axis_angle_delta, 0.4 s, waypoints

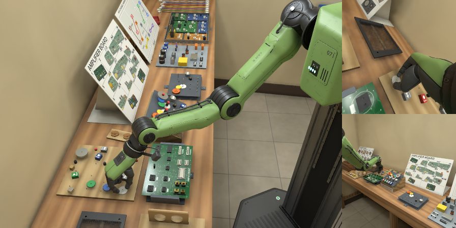R 710 -118 24, 0 0 -100, 100 8 0, 9, tips 15 29 125, 16 63 125, 6 44 74, -10 40 66. Base. Camera 800 568 894, -28 -71 -64, -92 38 -2

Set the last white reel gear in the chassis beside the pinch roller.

position: 0.0 0.0 -0.1; rotation: -0.73 0.40 -0.56 0.1; gripper: 0.0; thumb: 0.0 1.2 -0.2; index: 0.1 -1.2 -0.2; middle: 0.0 0.0 -0.2; ring: 0.0 0.0 -0.1
base: 0.0 0.0 0.0
